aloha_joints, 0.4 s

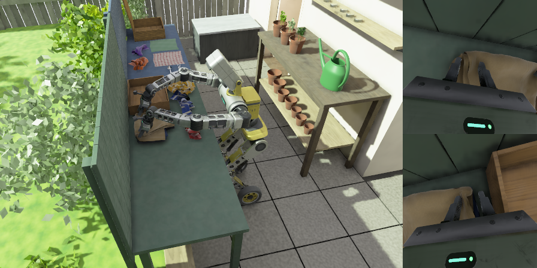R joints 102 23 -102 58 -98 66 -141, 685 -189 867, 52 -4 -85, -2 -100 4, 40. L joints 98 6 -96 41 90 -63 32, 694 51 870, 49 -16 -86, -11 -99 12, 40. Torso joints 236. Base. Camera 575 1535 2112, -14 -73 -66, -98 22 -3
[1.717, 0.100, -1.675, 0.712, 1.568, -1.105, 0.564, 0.36, 1.775, 0.407, -1.776, 1.010, -1.708, 1.147, -2.467, 0.36, 0.236, 0.000, 0.000, 0.000]

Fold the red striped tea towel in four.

[1.831, 0.123, -1.702, 0.760, 1.629, -1.204, 0.594, 0.54, 1.866, 0.406, -1.736, 1.001, -1.641, 1.266, -2.510, 0.55, 0.235, 0.000, 0.000, 0.000]
